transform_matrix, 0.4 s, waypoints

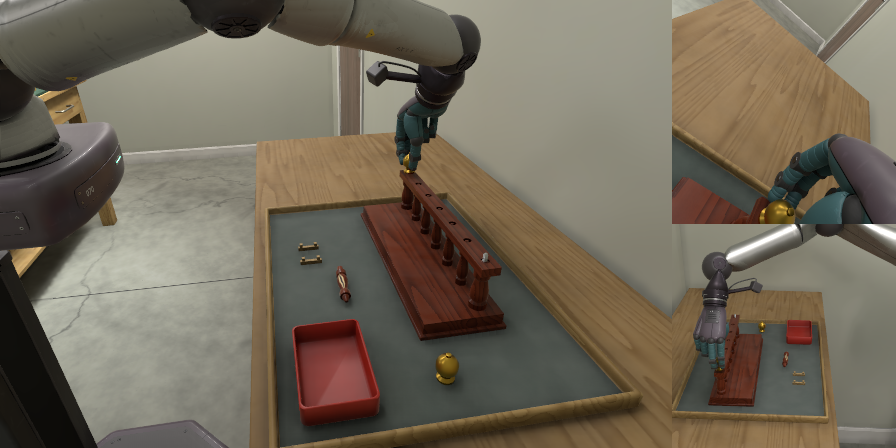R 641 151 988, 0 -2 -100, 2 100 -2, 18, tips 14 30 124, 24 62 125, 6 63 125, -10 40 63, -21 39 56. Base. Camera 393 -567 1265, 13 87 -48, 99 -16 -2
matrix: -1.000 0.017 -0.002 0.641 0.017 1.000 -0.020 0.151 0.001 -0.020 -1.000 0.988; gripper: 0.018; thumb: 0.014 0.030 0.124; index: 0.024 0.062 0.125; middle: 0.006 0.063 0.125; ring: -0.010 0.040 0.063; little: -0.021 0.039 0.056
base: 0.000 0.000 0.000

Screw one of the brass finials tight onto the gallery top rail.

matrix: -0.604 0.797 -0.010 0.639 0.797 0.604 -0.005 0.152 0.002 -0.010 -1.000 0.988; gripper: 0.003; thumb: 0.018 0.052 0.116; index: 0.022 0.050 0.121; middle: 0.006 0.052 0.121; ring: -0.010 0.040 0.059; little: -0.021 0.039 0.053
